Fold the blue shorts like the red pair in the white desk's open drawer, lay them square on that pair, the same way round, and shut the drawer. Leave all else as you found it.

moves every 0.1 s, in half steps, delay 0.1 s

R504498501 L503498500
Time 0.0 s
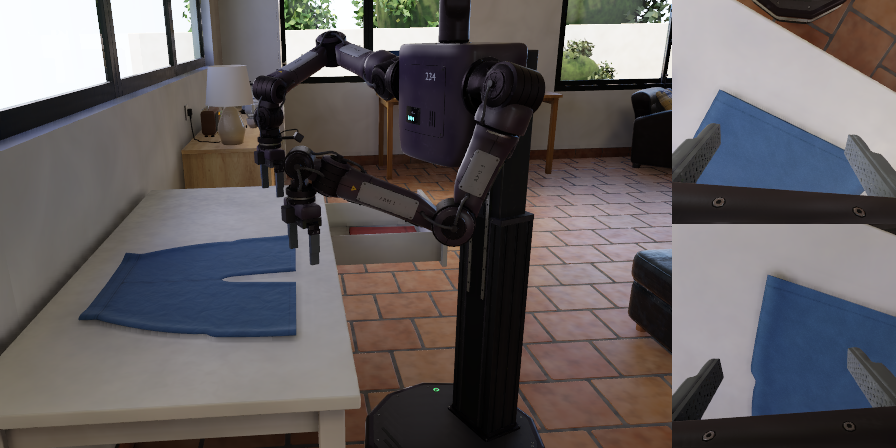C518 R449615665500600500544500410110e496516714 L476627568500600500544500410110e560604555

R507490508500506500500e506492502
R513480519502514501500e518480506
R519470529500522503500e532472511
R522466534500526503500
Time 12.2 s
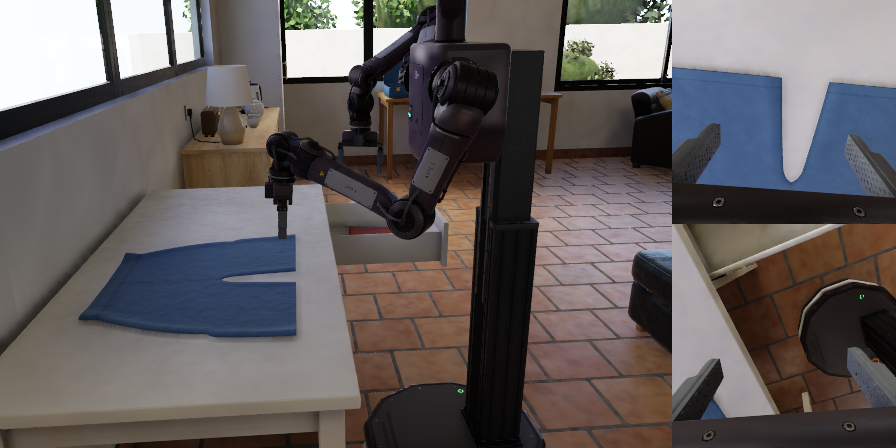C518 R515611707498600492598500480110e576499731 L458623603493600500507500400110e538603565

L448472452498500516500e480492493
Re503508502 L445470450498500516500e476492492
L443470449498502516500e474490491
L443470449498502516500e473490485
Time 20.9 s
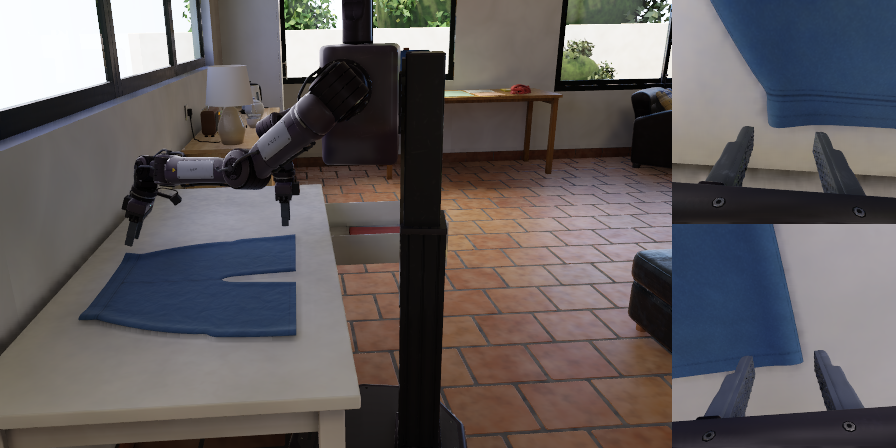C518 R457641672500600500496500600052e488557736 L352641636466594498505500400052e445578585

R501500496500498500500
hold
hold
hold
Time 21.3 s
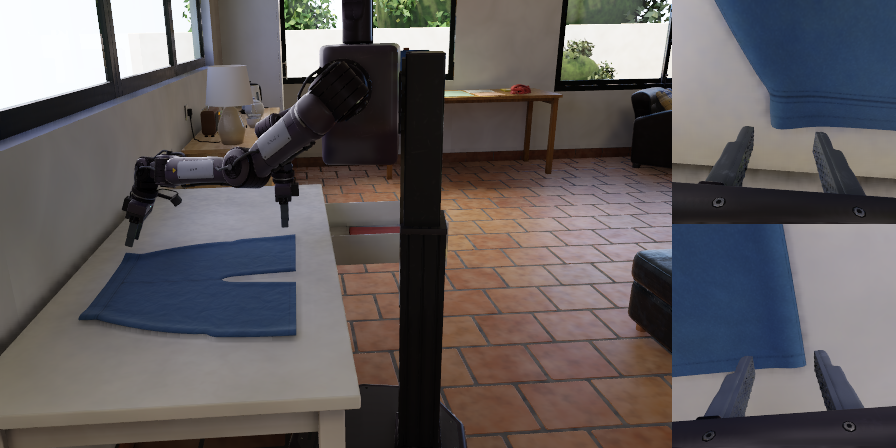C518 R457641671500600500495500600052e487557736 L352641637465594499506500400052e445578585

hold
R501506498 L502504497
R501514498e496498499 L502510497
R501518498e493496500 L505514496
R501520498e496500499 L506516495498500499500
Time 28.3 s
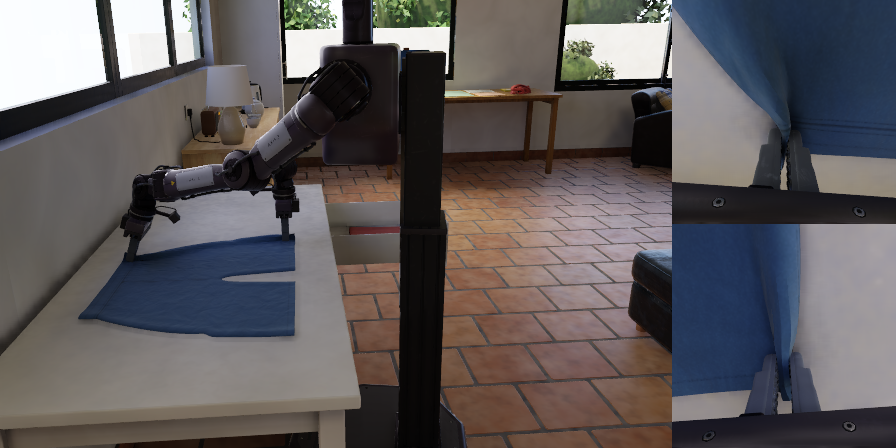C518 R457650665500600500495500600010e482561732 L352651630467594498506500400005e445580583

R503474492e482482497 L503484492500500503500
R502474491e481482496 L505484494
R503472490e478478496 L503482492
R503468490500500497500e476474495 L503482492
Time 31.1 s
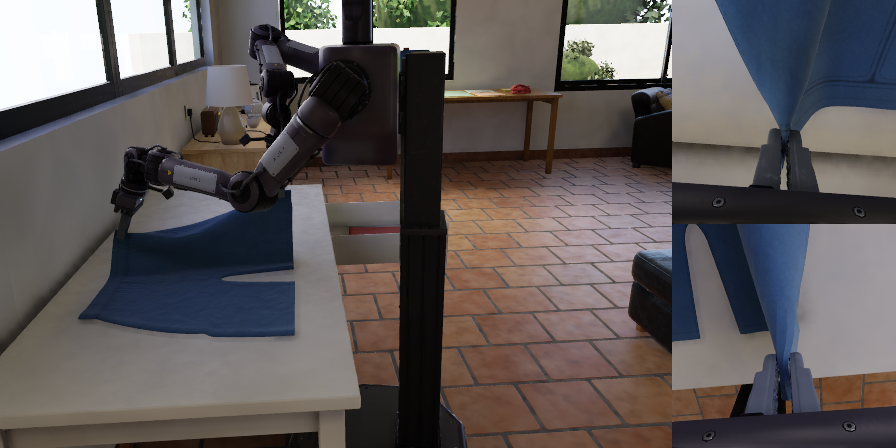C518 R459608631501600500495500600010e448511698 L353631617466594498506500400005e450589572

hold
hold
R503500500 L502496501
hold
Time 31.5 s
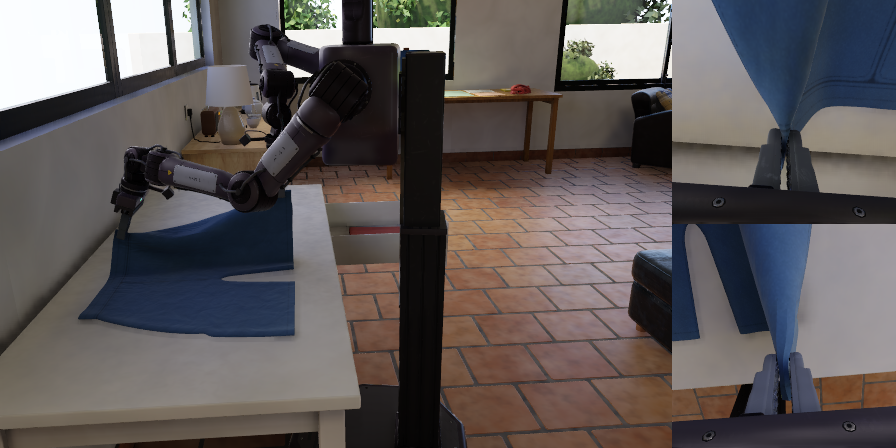C518 R459608631501600500495500600010e448511698 L353631617466594498506500400005e450588572

hold
hold
hold
B499505500
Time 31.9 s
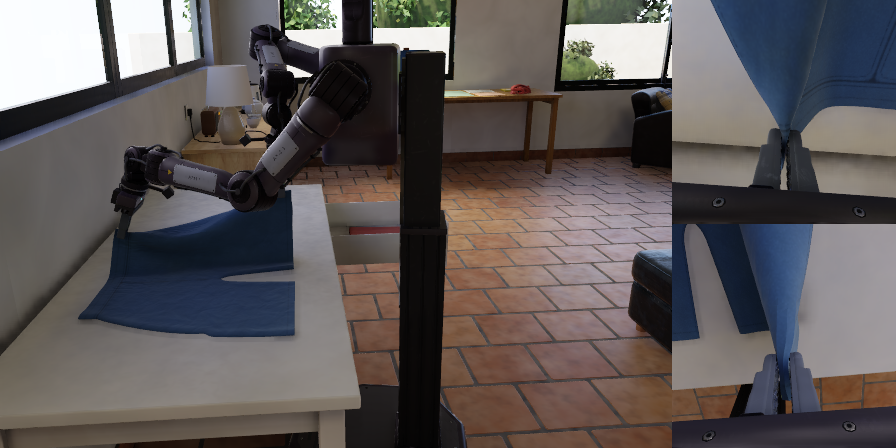C518 R459609631501600500495500600010e448511698 L353630617466594498506500400005e450588572

B497516500
B494530500
R503498490502500501500 B492542500
B490551501
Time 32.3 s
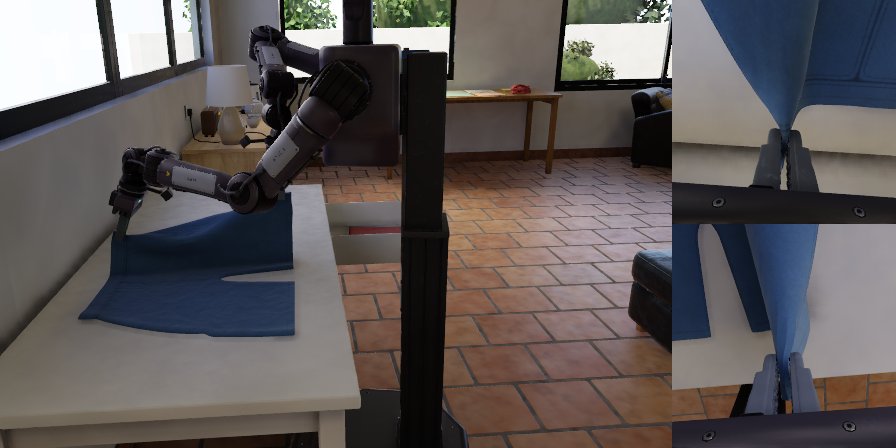C518 R460609621501600499495501600010e448511685 L354630606466594497506499400005e451589560

B489557501
B489559500
B489556500
L502498504 B490551500
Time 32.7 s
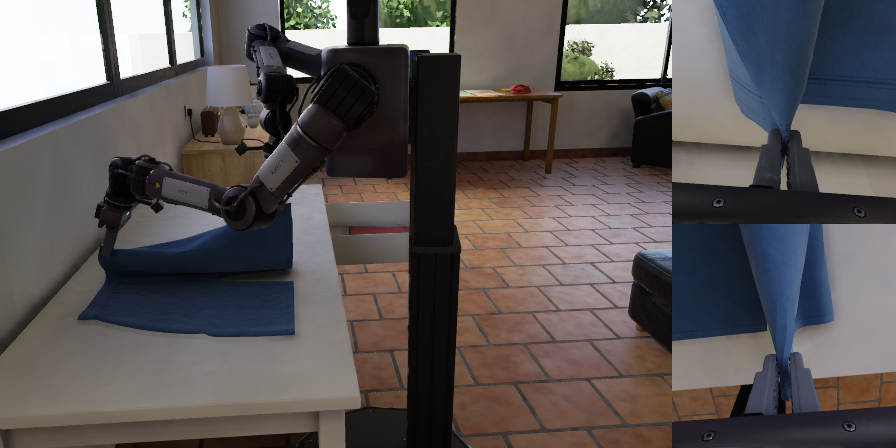C518 R461609593501600500495500600010e450511660 L355630579466594498506500400005e452588534

B491544500
B493534500
B496522500
hold
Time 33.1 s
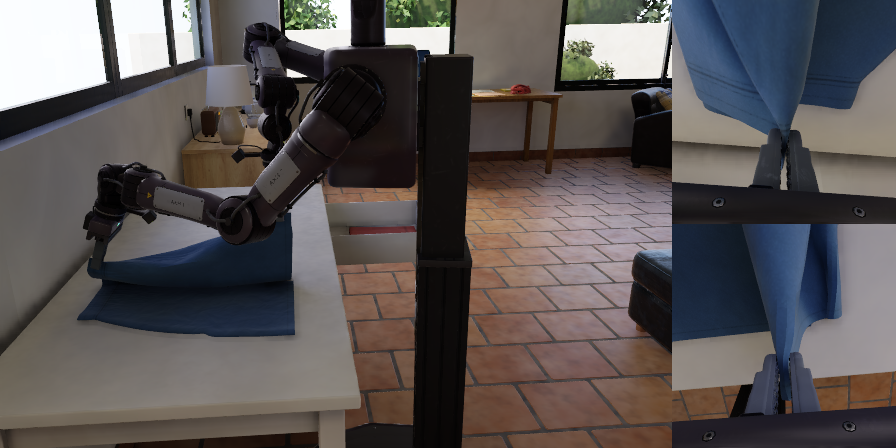C518 R462608577500600500495500600010e451511645 L357630563466594498506500400005e453588518

hold
hold
hold
hold
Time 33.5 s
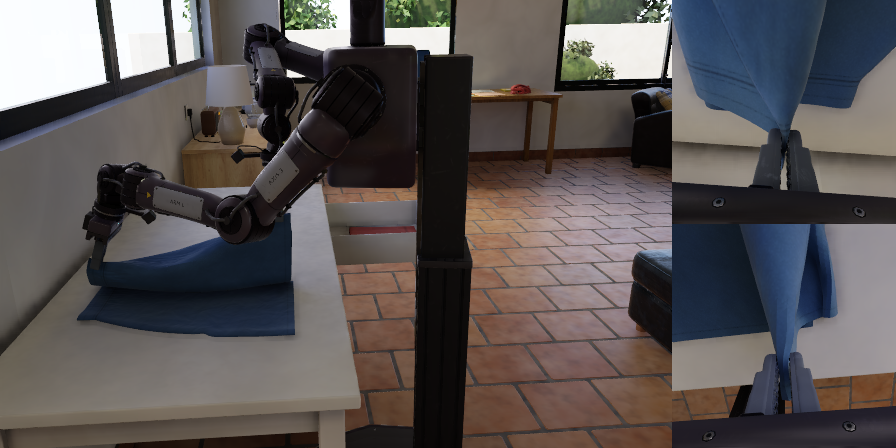C518 R462609579501600499495501600010e451511645 L356630565466594498506499400005e453588519

hold
hold
hold
hold
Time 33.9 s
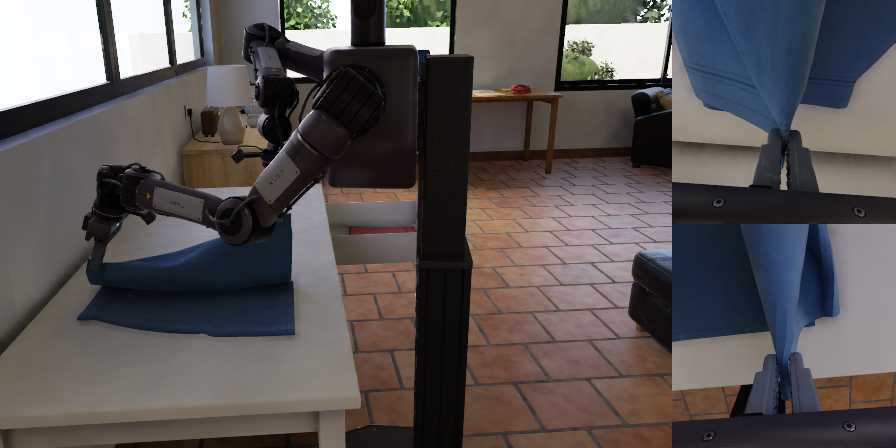C518 R462609578501600500495500600010e451511644 L356631563466594498506500400005e453588518

hold
hold
hold
hold
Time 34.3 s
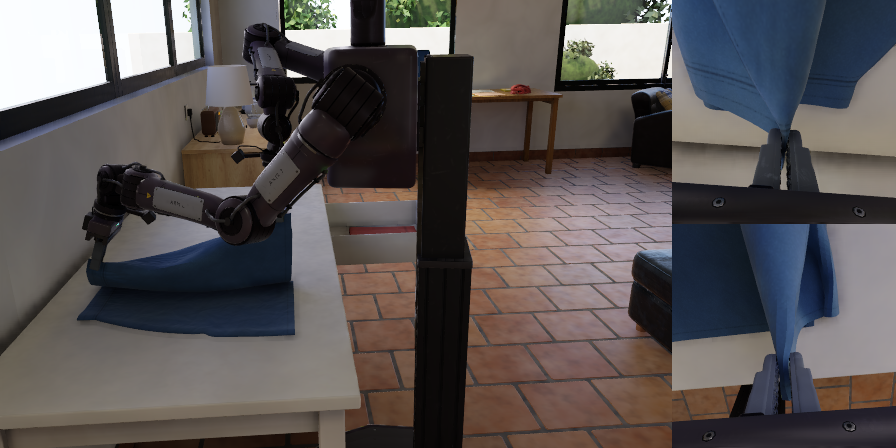C518 R462609578501600500495500600010e451511644 L356630564466594498506500400005e453588518

hold
hold
Le489492495
hold
Le484486491
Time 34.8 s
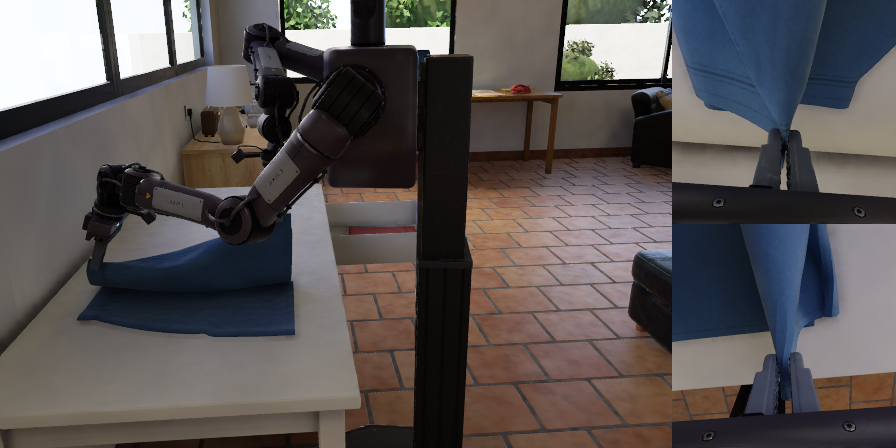C518 R462609578501600500495500600010e451511644 L356630564465594498506500400005e452588517

Le480482490
Le479482492
Le482484494
R502498487 L503498500507500500500
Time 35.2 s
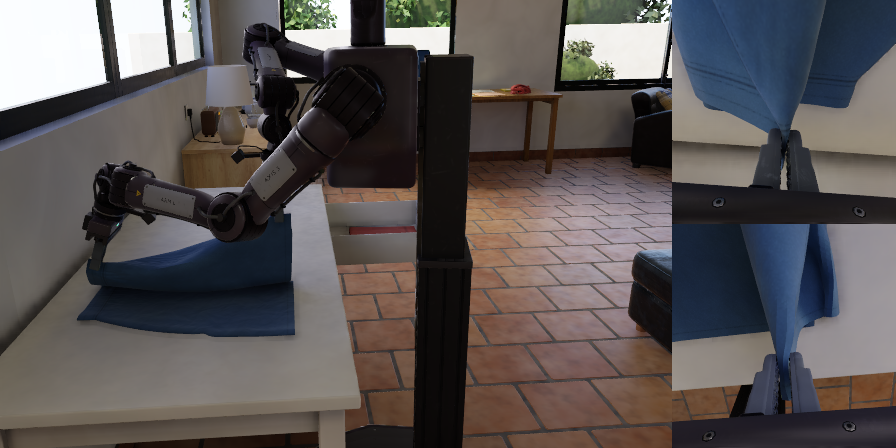C518 R462609578501600500495500600010e451511644 L356631564465594498506500400005e449585515

R503500475497500500500 L501498498513500499500
R505502466 L502500497516500499500
R504502464497500500500 L501496498518500503500
R504504464497500500500 L501498498519500501500
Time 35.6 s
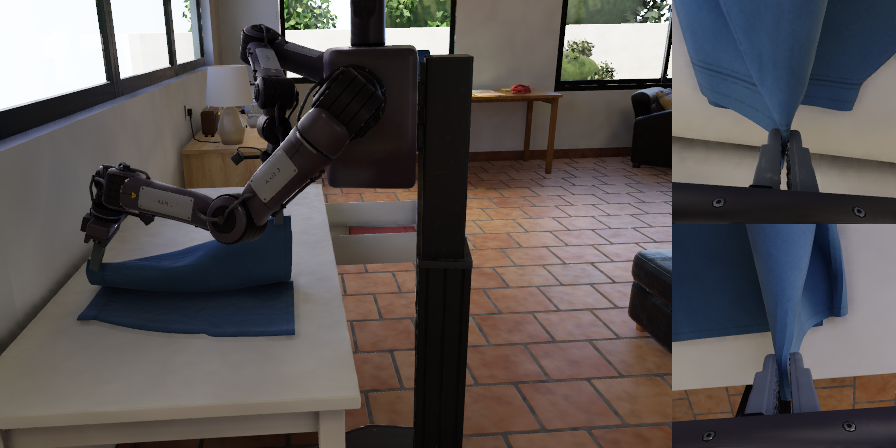C518 R462609573501600499495501600010e449512639 L356631564466594507506509401005e451588514

R504506464496500499500 L500498497520500503500
R503508462496500499500 L500498500522500501500e508506496
R503508462496500502500 L501496498522500501500
R506510462496500502500 L501496498522500501500
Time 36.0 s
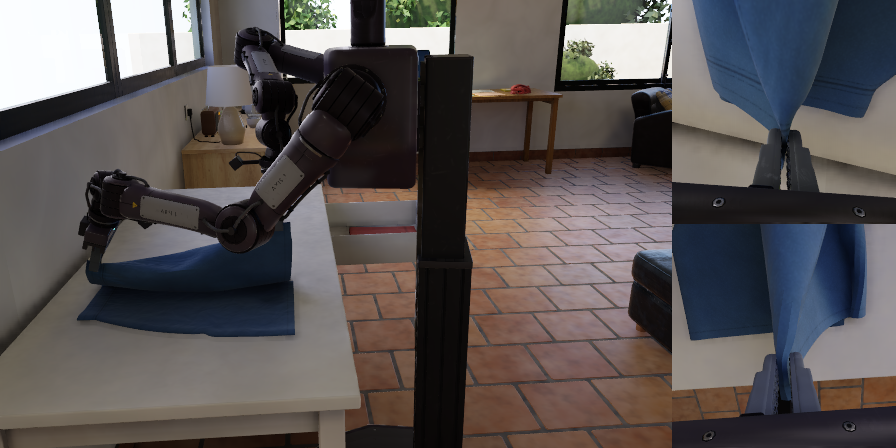C518 R463611565501600496495504600010e446514632 L356630563465591521506524403005e454590514

R506514462496500499500 L501500498520500503500
R504520464496500499500 L502502497520500503500
R504524464494500501500 L502504497520500503500
R504528464494500501500 L502508497522500501500
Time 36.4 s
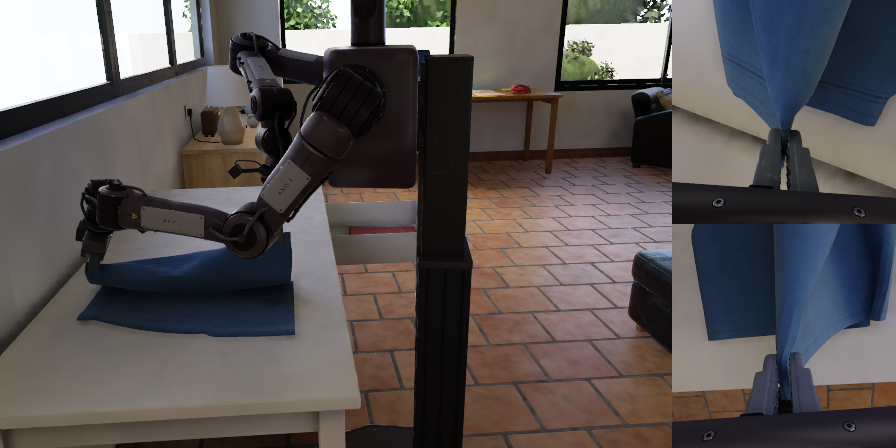C518 R463615556501600493495507600010e444518625 L356631563463586535505539408005e458593514

R503530465 L504510495520500500500
R505532469497500500500 L504510495519500501500
R504534471496500499500 L504510495518500503500
R504534471e496520475 L503510492516500502500
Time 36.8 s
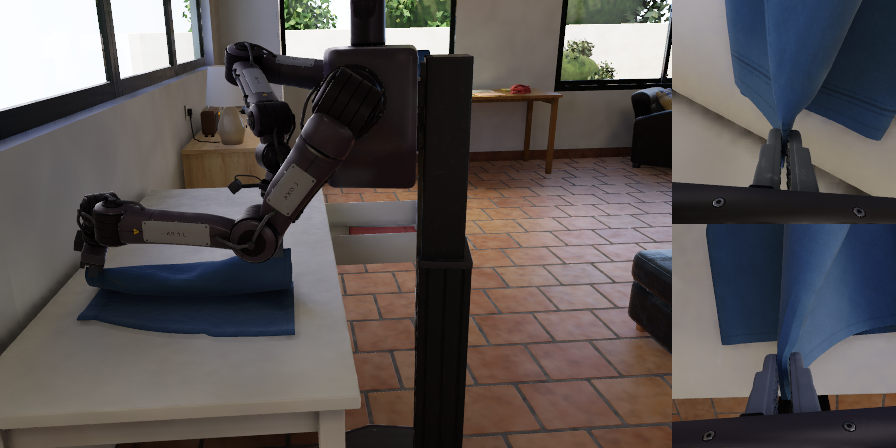C518 R464622549501600490495510599010e442524618 L356634561463580547505552415005e460595514

R505536474 L503512492513500499500
R503538475 L503514492512500501500
R504538478 L502514491512500501500
R504534481 L503516492510500500500
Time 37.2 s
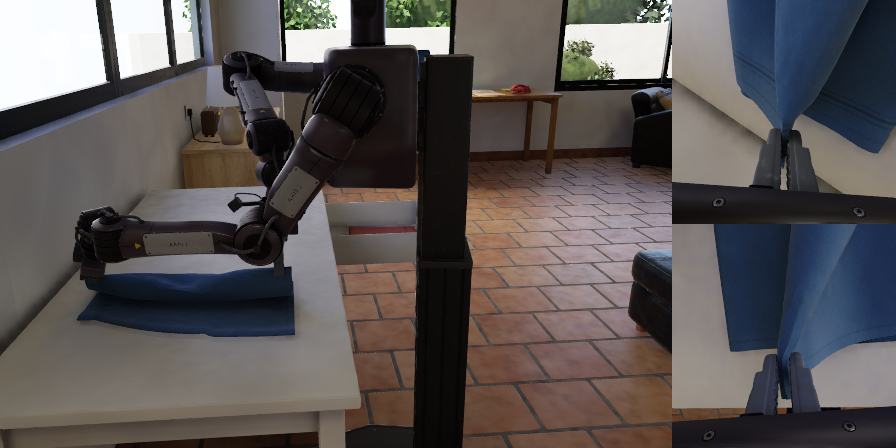C518 R464631542501599490495510599010e442529611 L356637559462574556505562421005e461595513

R503532482502500501500 L502514494507500500500
R502530484503500502500 L504516495
R503528485504500501500 L502514494
R504526488 L502514494
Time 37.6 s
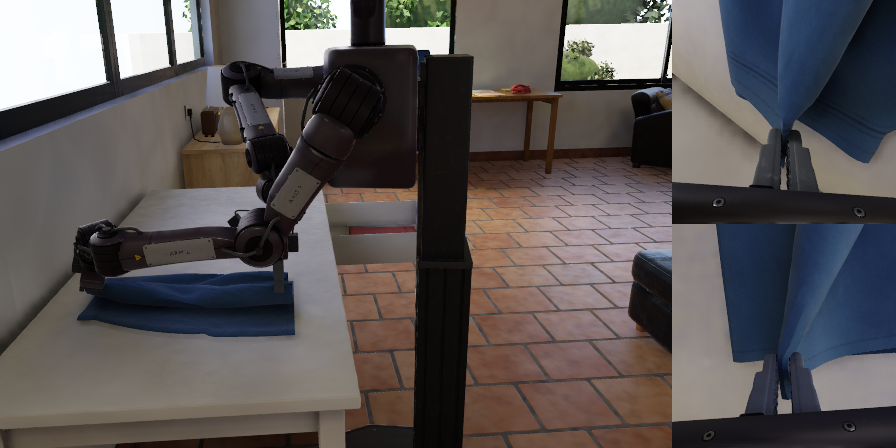C518 R464638539500600491495509600010e442534605 L356641558463572558505564423005e461596512

R504524491504500501500e504528481 L504514495
R502520491e505528484 L502512497
R503516492503500500500e503528492 L502510497
R504514495503500500500e504526491 L502508497
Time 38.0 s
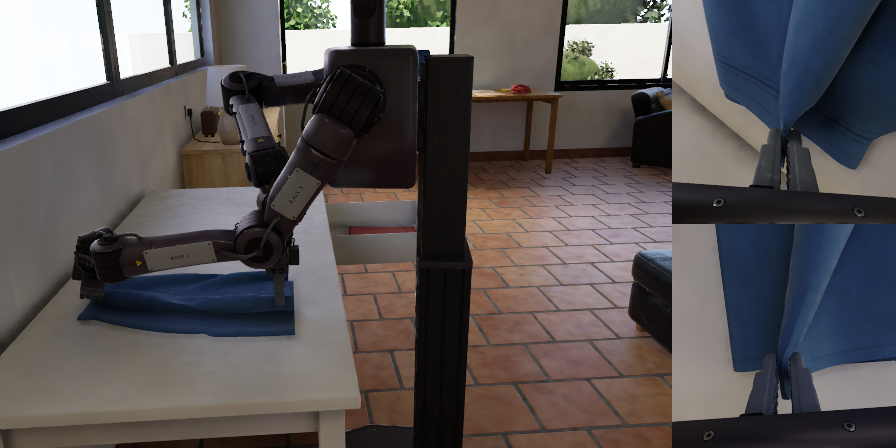C518 R464643536500600494495506600010e443539601 L356644557463572558505564423005e461596511

R502514497503500502500e504526495 L503510500
R502512497503500502500e505526494 L503508500
R502510497504500501500e505524494 L503506500
R501508498 L503504500
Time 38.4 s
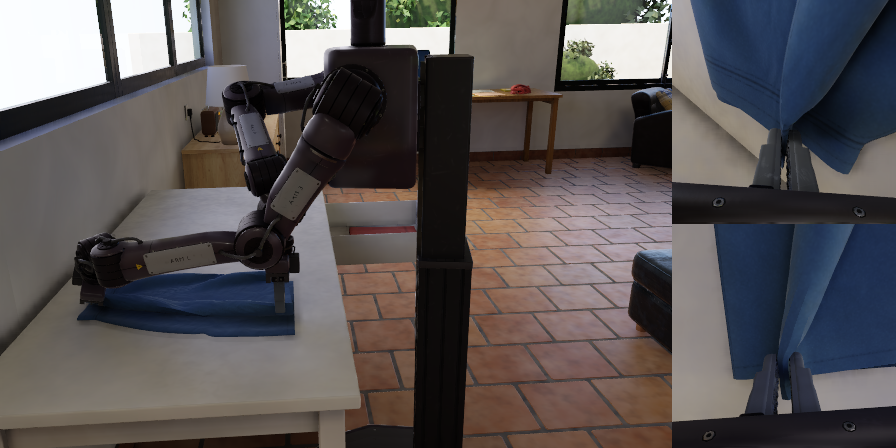C518 R465646535500600497495503600010e444545599 L356646556462572558505564423005e461596511

R503506500503500500500 L503504500
R502504501 L503502500
R502504501502500501500 L503502500
R502502501502500501500
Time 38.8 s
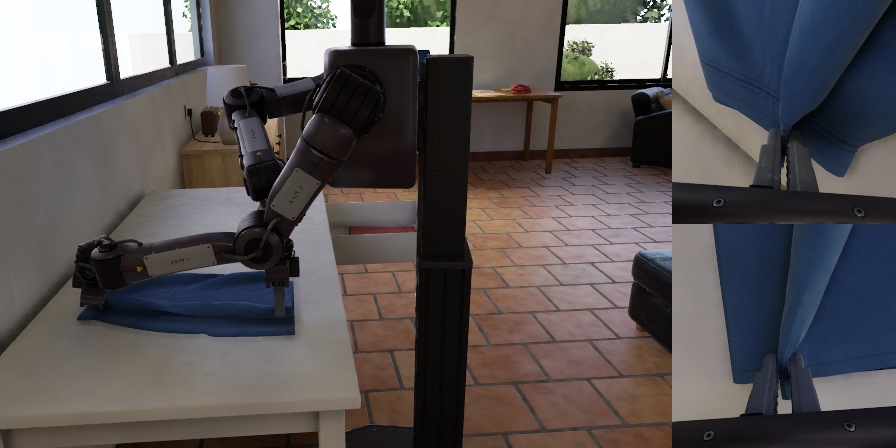C518 R464648535500600499495501600010e445546598 L356648556462572558505564423005e461596510

hold
hold
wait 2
L502498504
hold
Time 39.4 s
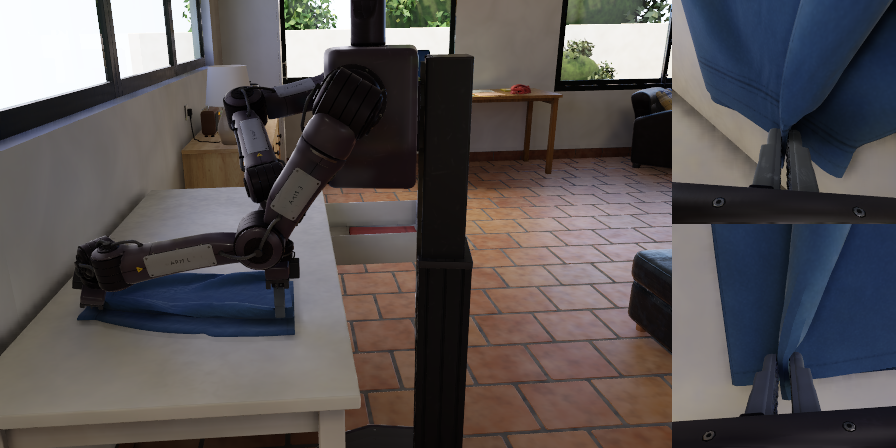C518 R464648535500600500495500600010e445546597 L356648556462572558505564423005e461596510

L503496502
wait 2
L503498502
hold
R503500500e500508503 L502498501502500501500
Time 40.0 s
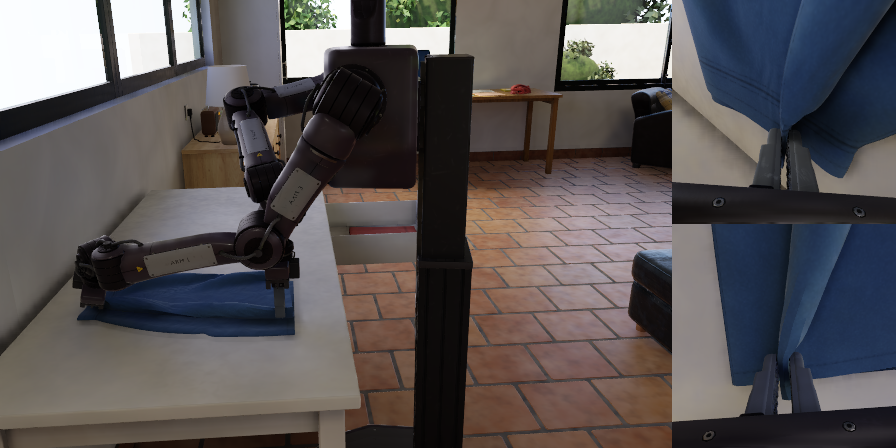C518 R464648535500600500495500600010e445546597 L356648556462572558505564423005e461596510

R502502497e502516504 L503500500
R504502495e503520502
R504502495e503518502 L504500498
R505504496 L502500497
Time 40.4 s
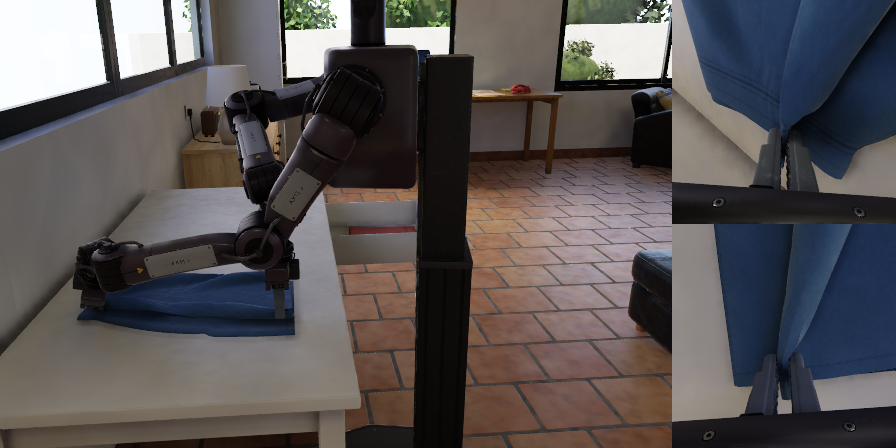C518 R465648533500600500495500600010e446550597 L356648556462572558504564424005e461596510

R504504498 L502500497
R504502498
R504500498 L503500500
L503498500
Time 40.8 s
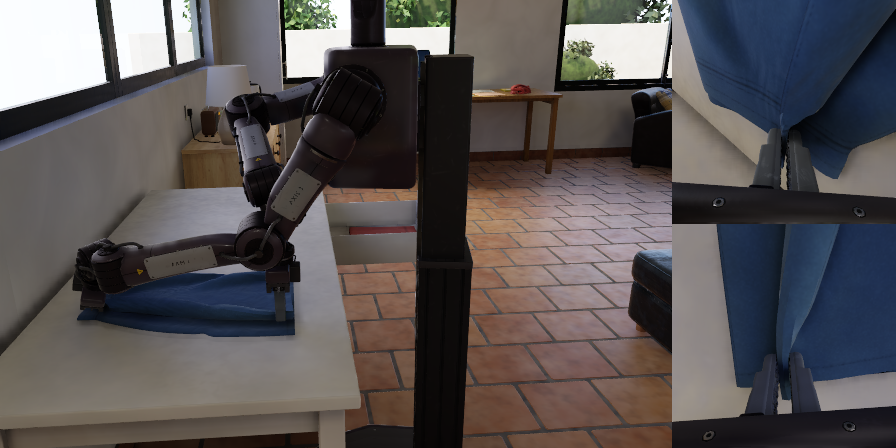C518 R465649533500600500495500600010e446550597 L356649555462572559504564424005e461596510

R503500500
hold
R502498501500500500508 L502498501500500500510
R503498500 L502498501500500500504
R503498500500500500510 L503496500500500500509
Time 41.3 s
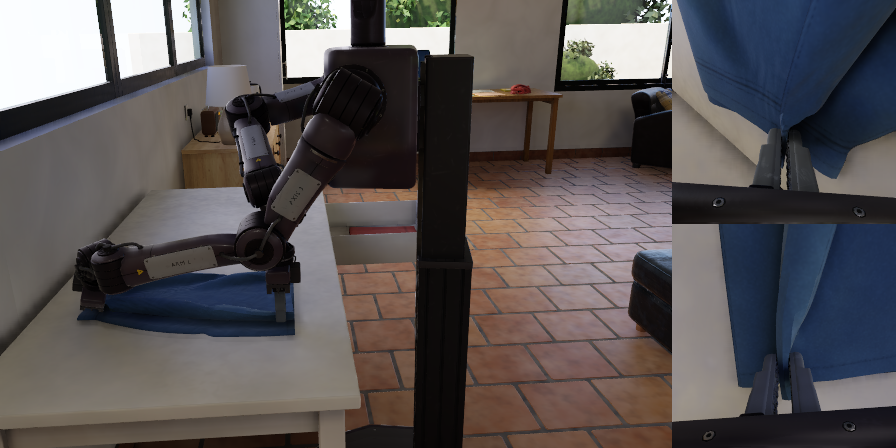C518 R465649533500600500495500600010e446550596 L356649555462572558504564424005e461596510

R504500498500500500507 L503494500
R502500497500500500504 L503494500500500500505e493494490
R501498496 L503494500
R501498496500500500510 L501492498500500500518
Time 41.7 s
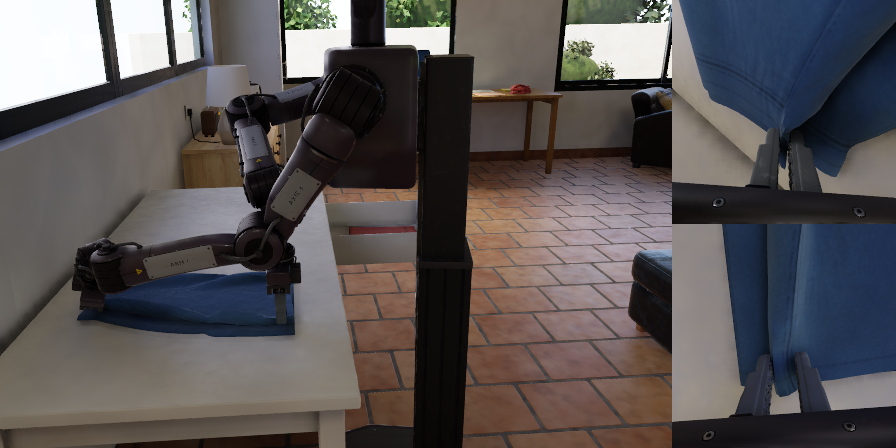C518 R465649532500600500495500600020e446550595 L356648554462572558504564424016e461596508

R502498494 L503492500
R504498495500500500518 L504492498500500500505e494498491
R504498495 L504492498e494498488
R502498497 L502494497e495496494
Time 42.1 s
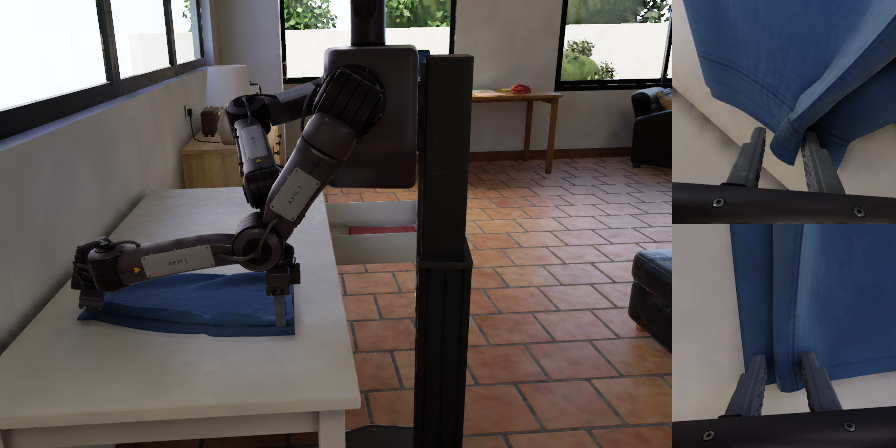C518 R465649530500600501495499600035e447551594 L356647554462572559505564424032e460596507

R501498498e503524512
Re507546520
Re510550520
R500500503499500502505e512548521 L503496502500500500505
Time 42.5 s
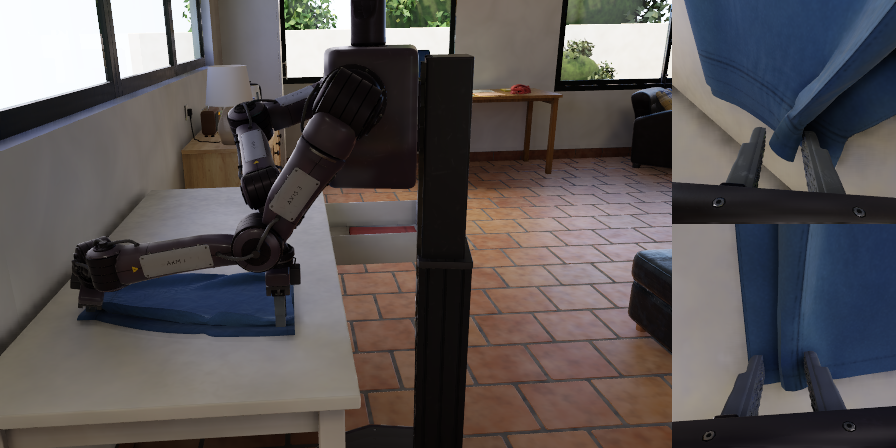C518 R465649530500600500495500600035e448558597 L356647553463572559505565424032e460596507

R503500500e510532510 L503494500
R502500497500500500500e504512501 L502494497
R502496494e502502494 L503494492
R502496494 L504494488
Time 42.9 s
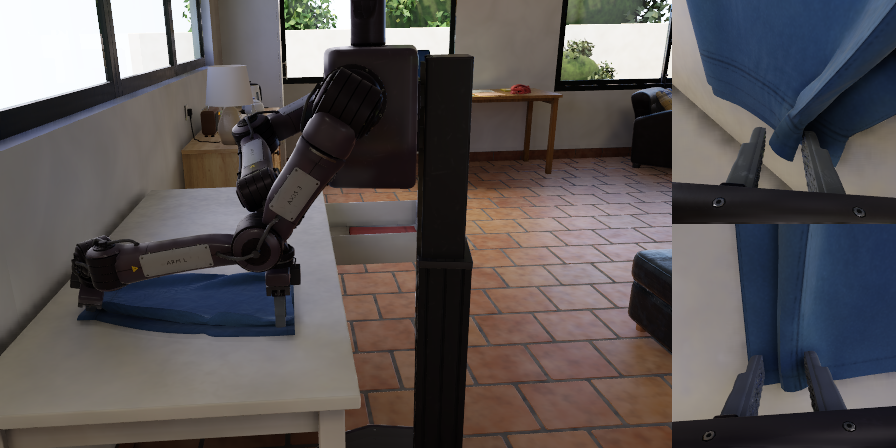C518 R465649529500600500495500600040e450563598 L356646553463572559505565424036e460596507

R504494495 L503492485
R504494495 L503490485e496496485
R503490492 L503490482e494494481
R502488491 L504490478e493494480
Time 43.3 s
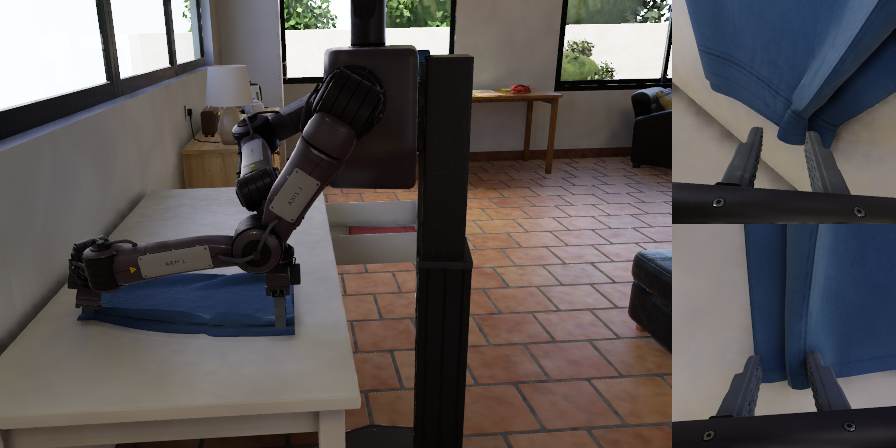C518 R465648528500600500495500600040e450562596 L357645549462572559505565424037e460596504

R502490494 L504486478e493494482
R502492497 L504482481
R501494498 L505486486
R502496501
